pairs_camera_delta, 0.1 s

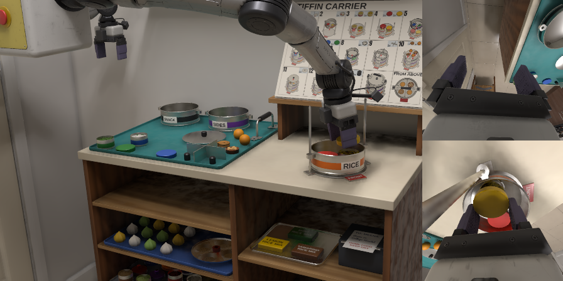R 341 -5 1487, 20 92 34, 25 29 -93, 58. L -354 -304 2044, 6 95 29, 80 13 -58, 94. Base. Camera 532, -5 -95 -29

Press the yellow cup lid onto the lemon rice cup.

R: position x=+0 y=+1 z=+1 rotation rx=+0.0 ry=-0.1 rz=+0.0 grip=-10 | L: position x=+0 y=+0 z=+0 | base forward=+0 left=+0 turn_left=+0.0
